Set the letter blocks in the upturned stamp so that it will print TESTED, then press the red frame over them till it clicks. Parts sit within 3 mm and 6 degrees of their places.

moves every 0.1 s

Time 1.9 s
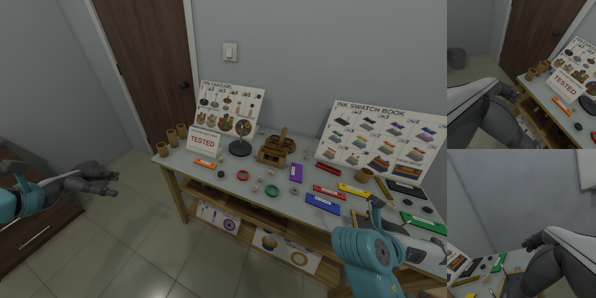C541 R616599289558549565576494436096t515488623i521606624m504606625e577612211 L424585314578554531554466423096t515512623i521394624m504394625e381584216

hold
R500497500 L500497500
R500491500e500492500 L500491500e502495501
R500483499e500483499 L500483499e504488500
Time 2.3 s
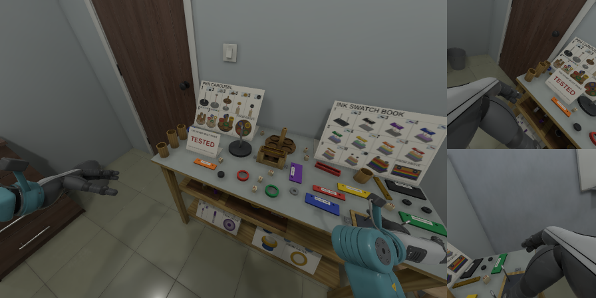C541 R616599289558549565576494436096t515488623i521606624m504606625e577613212 L424585314578553531554466423096t515512623i521394624m504394625e381586217

R500476499e500478500 L500476499e503482501
R500472499e500479503 L500472499e500479503
R500474501e500480503 L500474501e500479503
R500477501e500480501 L500477501e500480501
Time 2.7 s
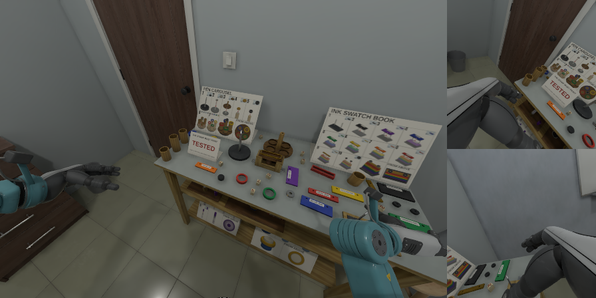C541 R616597292558549565576494436096t515488623i521606624m504606625e577614216 L424583317578553531554466423096t515512623i521394624m504394625e382587221

R500479500e500479500 L500479500e501480500
R500479500e500479499 L500479500e501480500
R500480500e500479499 L500480500e502481500
R500483500e500479498 L500484500e503483499
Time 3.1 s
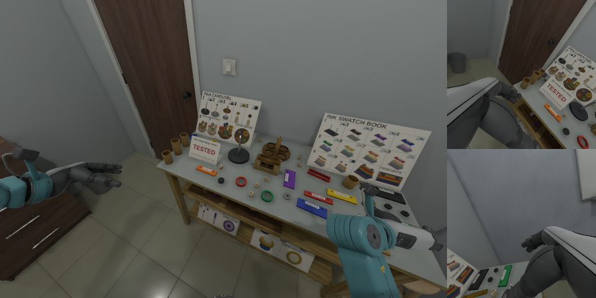C541 R616598295558549565576494436096t515488623i521606624m504606625e577614219 L424584320578554531554466423096t515512623i521394624m504394625e382588224

R500490500e500483496 L500490501e504488498
L500497501
hold
R500500501
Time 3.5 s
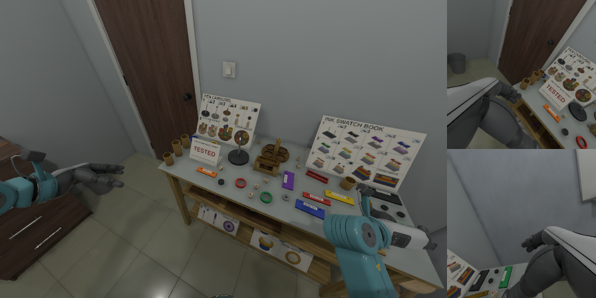C541 R616600296558549565576494436096t515488623i521606624m504606625e577613218 L424586321578554531554466423096t515512623i521394624m504394625e383588224

hold
hold
hold
Ri499500500m500493500
Ri497500500m500467494
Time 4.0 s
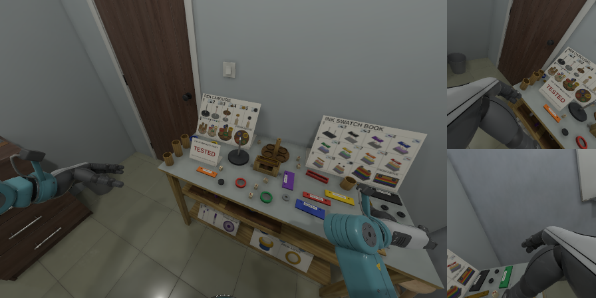C541 R616600296558549565576494436096t515488623i521606624m504605625e577613219 L424586321578554531554466423096t515512623i521394624m504394625e383588224

Ri495500500m501445473
Ri495500500m502449457
Rm502472461
Rm501492478
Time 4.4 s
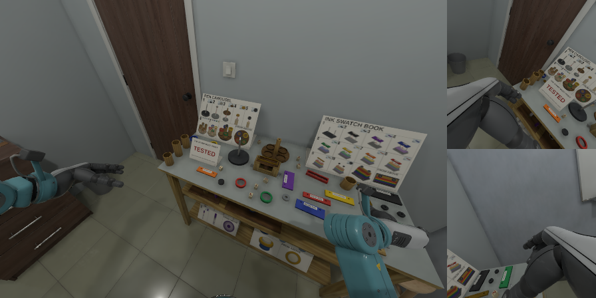C541 R616600296558549565576494436072t515488623i515605624m506544582e577613219 L424586321578554531554466423096t515512623i521394624m504394625e383588224

Rm500497491
Rm500500494
Rm500500496
hold
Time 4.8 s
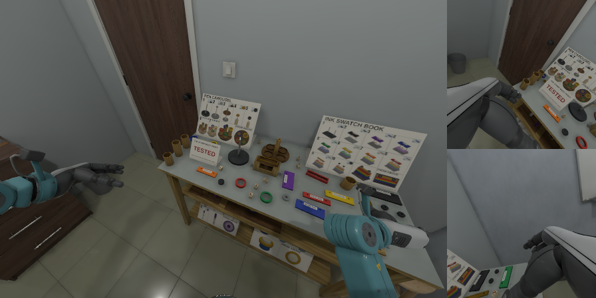C541 R616600296558549565576494436072t515488623i515605624m506543575e577613219 L424586321578554531554466423096t515512623i521394624m504394625e383588224

B502502498
B507509491
B513518482
B520527473
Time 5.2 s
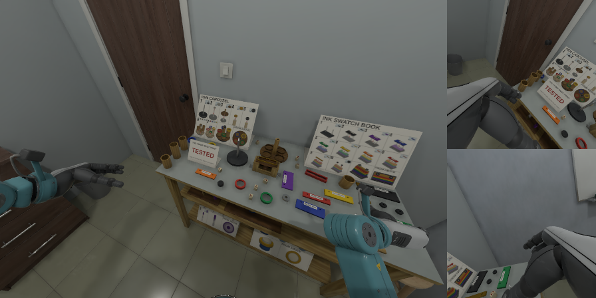C541 R616600296558549565576494436072t515488623i515605624m506543574e578613219 L424585321578554532554466423096t515512623i521394624m504394625e384588222

B527534466
B532540460
B536545455
B539549451
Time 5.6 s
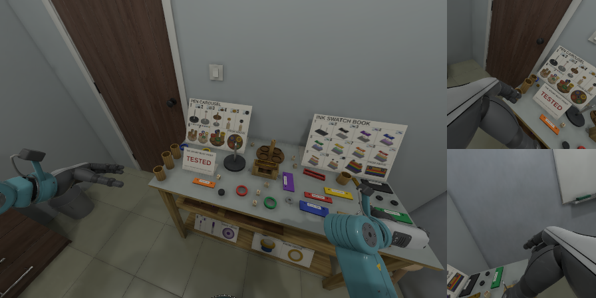C541 R616600296558549565576494436072t515488623i515605624m506543574e577613219 L424586321578554531554466423096t515512623i521394624m504394625e383588225

B541550448
B541551447
B541550449
B539548452
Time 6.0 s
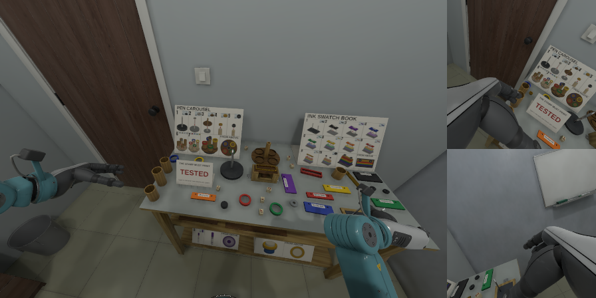C541 R616599296558549565576494436072t515488623i515605624m506543574e580613218 L424586321578554531554466423096t515512623i521394624m504394625e386588220

B535544455
B530538460
B525532467
B520525475
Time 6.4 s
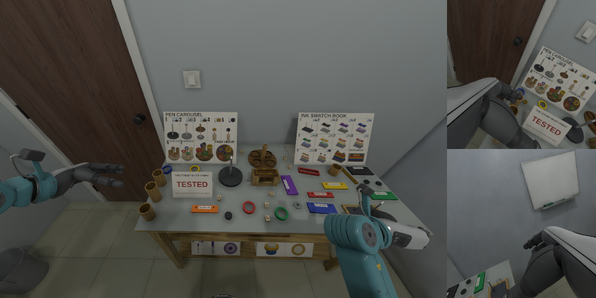C541 R616599296558549565576494436072t515488623i515605624m506543574e579613218 L424586321578554531554466423096t515512623i521394624m504394625e385588222

L501499499 B513517483
B506508492
hold
hold
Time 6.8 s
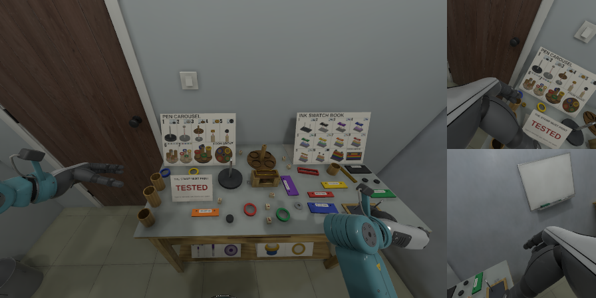C541 R616600296558549565576494436072t515488623i515605624m506543574e577613219 L424585321578554531554466423096t515512623i521394624m504394625e383588225

hold
hold
hold
hold
hold
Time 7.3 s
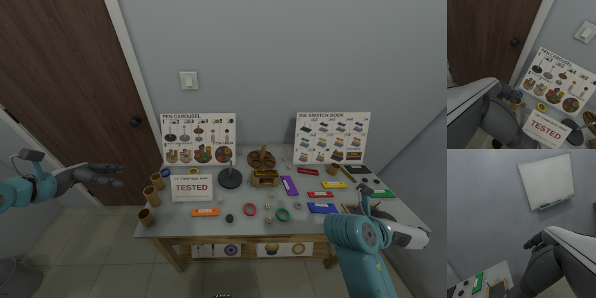C541 R616600296558549565576494436072t515488623i515605624m506543574e577613219 L424585321578554531554466423096t515512623i521394624m504394625e383588224

hold
hold
R493504510499498501500t500502501i500494502
R485508520498497502500t500507502i500487502
R478512530498495503500t500512501i500484501
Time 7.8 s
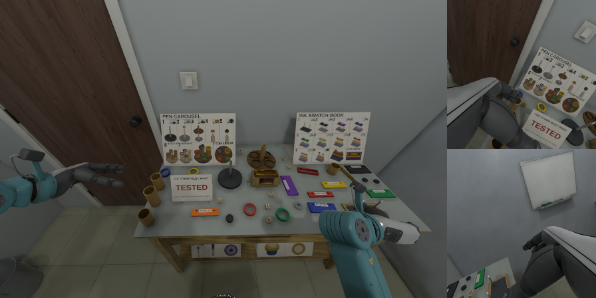C541 R613601300556551565578494437066t515490624i515599626m506543574e575614222 L424585321578554531554466423096t515512623i521394624m504394625e383588225

R474515535498494503500t500512501i500488500e489503525
R472516538497493503500t500510500i500491500e489502528
R471517540496493504500i500495500e486501529
R470517541496492504500i500496500e484500529
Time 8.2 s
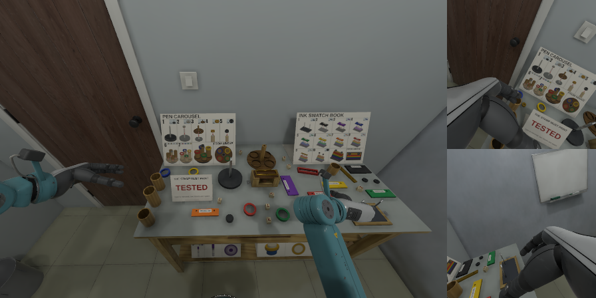C541 R601608316548556568583495445044t515504626i515585626m506543574e570615234 L424586321578554531554466423096t515512623i521394624m504394625e383588224

R469517540497492504500t500502498i500496499e484499527
R468518538497492503500t500508499i500496500e484498526
R467519536497493503500t500502500i500496500e483497524
R464520530496493503500t501515499i501483498m500500498e482496519
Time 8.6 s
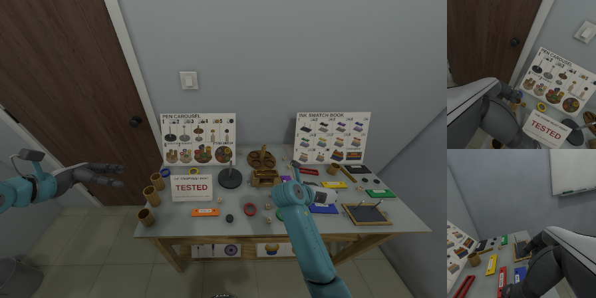C541 R588616332538561569589497454038t515509624i515580625m506543574e563614245 L424585321578554531554466423096t515512623i521394624m504394625e383588224

R460522523496492504500t500503500i500501500m501500500e482496514
R457525516496492504500t500509499i500495499m500500499e488497510
R456526510496493503500t499498500i499509501m500500501e494497509
R457526506496493503500t500498500e498497510
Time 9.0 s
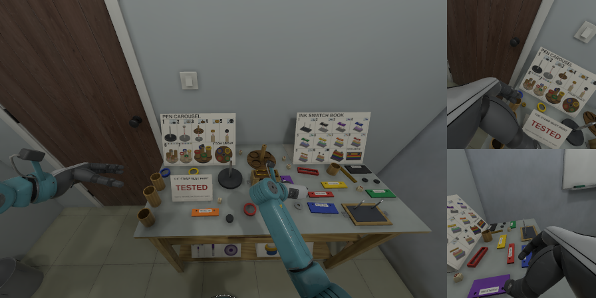C541 R572625340529566569593498462027t515517624i515574625m506543573e557612251 L424585321578554531554466423096t515512623i521394624m504394625e383588224

R459527505496493503500e499497510
R466527503496493503500e500497509
R474526502497495502500e496498505
R485524501498497501500
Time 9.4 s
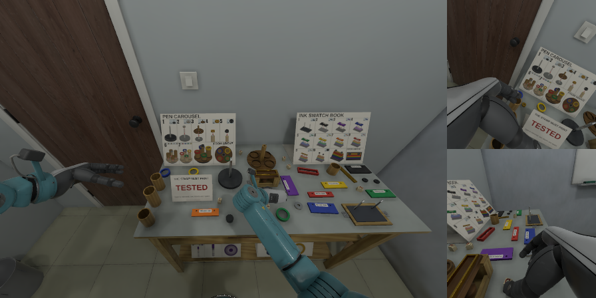C541 R555638342520571567596499472033t515514624i515580626m506543574e556611254 L424586321578554531554466423096t515512623i521394624m504394625e383588224

R494521501499498501500
R499513500
hold
hold
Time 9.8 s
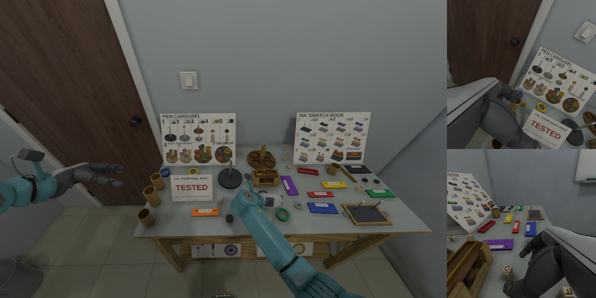C541 R553644342519572567596500473033t515514624i515580626m506543574e555611254 L424585321578554531554466423096t515512623i521394624m504394625e383588224

hold
R507509506t500506500i500495500
R513519513
R515523515i500495500
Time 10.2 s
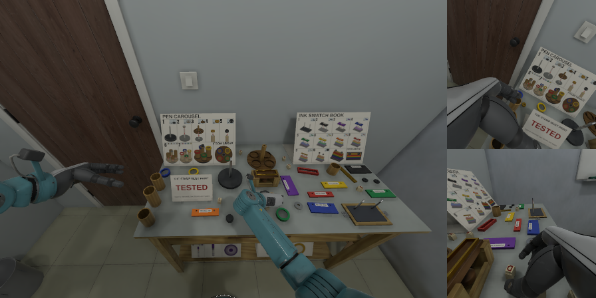C541 R556649345519572567596500473026t515518624i515576626m506543574e556611256 L424585321578554531554466423096t515512623i521394624m504394625e383588224

R513522513t500504500i500494500
R510518510t500503500i500494500
R507514507t500503500i500494500
R504508504t500503500i500494500
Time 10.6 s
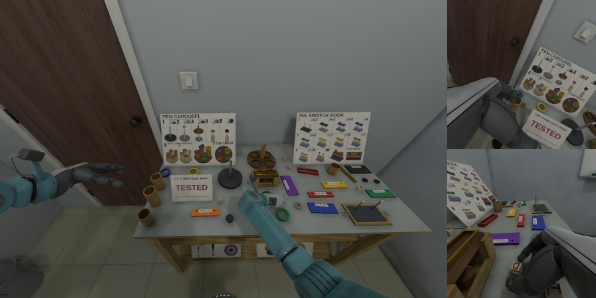C541 R560656349519572567596500473020t515522624i515570626m506543574e556609259 L424585321578554531554466423096t515512623i521394624m504394625e383588224

Rt500503500i500494500
Rt499504500i500493500
Rt500504500i501493500
Rt500504500i501493500
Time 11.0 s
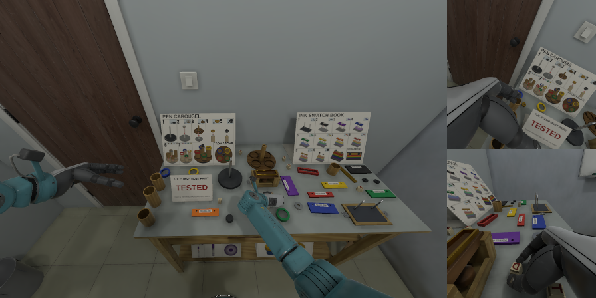C541 R560656349518572567596500473013t515525624i515563626m506543574e556609260 L424585321578554531554466423096t515512623i521394624m504394625e383588224

Rt500504500i501493500
Rt500501500i500496499
Rt501506498i501493497m500500499
Rt501512497i502489495m500500497
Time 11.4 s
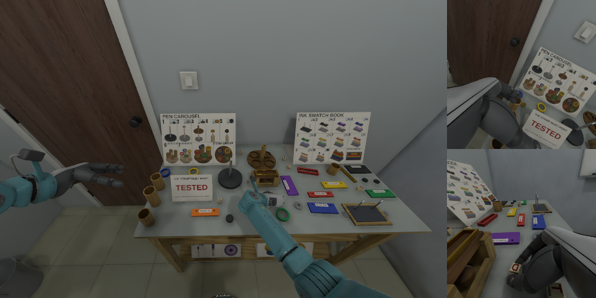C541 R560656349518572567596500473010t515526624i516559625m506543574e556609260 L424585321578554531554466423096t515512623i521394624m504394625e383588224

Rt501514496i502488495
Rt501514497i502488496m500500497
R500496500m500500497
R500488500m500500497
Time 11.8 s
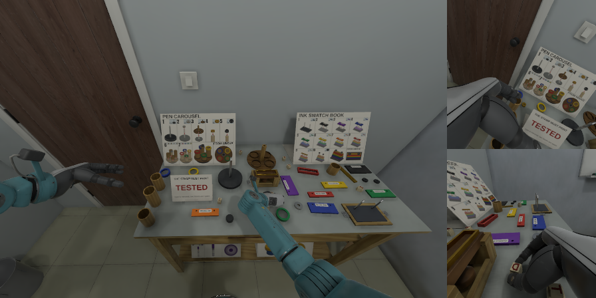C541 R560655349518572567596500474009t515527624i516559625m506544570e556609259 L424585321578554531554466423096t515512623i521394624m504394625e383588224

R500480500500499500500m500500497
R500475500499498500500e509501498
R501476501496494500500m500500497
R501481502493488500500
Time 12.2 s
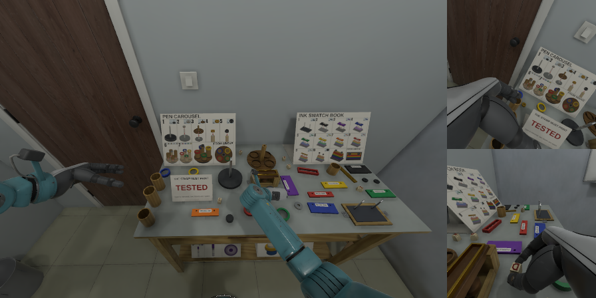C541 R560645349514574565598499480009t515528624i516559625m506544566e560610258 L424585321578554531554466423096t515512623i521394624m504394625e383588224

R501486502492485499500m500500497
R500487502491483498500
R500487502491483498500e521499501
R500486503492483497500m500501498e524497504
